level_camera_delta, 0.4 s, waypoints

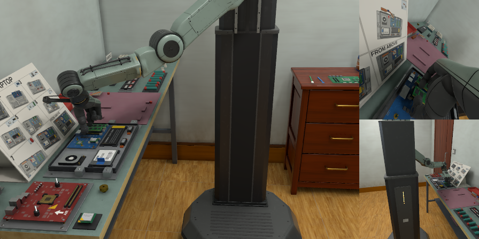R -363 587 1225, 4 100 3, 8 -3 100, 10, tips 22 35 129, 23 76 131, 8 53 78, -13 50 69. Base. Camera 618, -1 41 91, 100 4 0

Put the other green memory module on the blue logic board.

R500503499499500500490t500503499i501496498m500500501r500500500 B501500500
